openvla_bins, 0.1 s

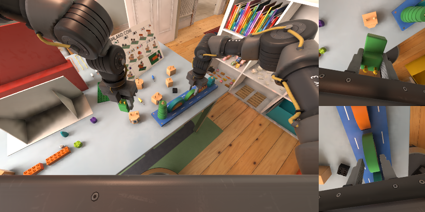R 205 -94 736, 0 57 82, 61 65 -45, 36. L -135 -3 478, 0 57 82, 97 20 -14, 38. Base. Head 0 55. Camera 622, 0 -57 -82

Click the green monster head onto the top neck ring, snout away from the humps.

128 121 118 128 128 128 84 133 127 130 128 117 112 0 128 128 128 128 128
